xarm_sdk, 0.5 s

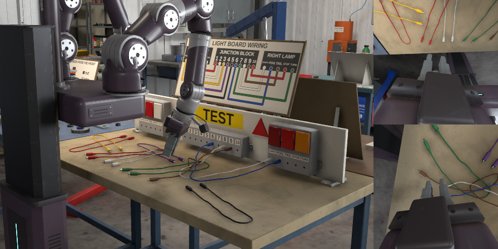R 289 -111 95, -17 33 -93, 88 48 1, 21. L 303 209 266, -18 4 -98, -25 -97 0, 21. Base. Camera -748 -1298 530, 67 71 -21, 73 -69 0
right.set_servo_cartesian([288.8, -111.0, 94.6, 179.4, -21.6, 118.6])
right.set_gripper_position(191)
left.set_servo_cartesian([303.4, 209.4, 266.1, 179.8, 10.4, -14.7])
left.set_gripper_position(189)
base.move(0.0, 0.0, 0.0)

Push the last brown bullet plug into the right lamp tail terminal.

right.set_servo_cartesian([244.4, -101.3, 77.5, 179.7, -23.9, 159.7])
left.set_servo_cartesian([303.5, 209.9, 266.0, 179.7, 10.4, -14.7])
base.move(0.2, 0.0, 0.0)
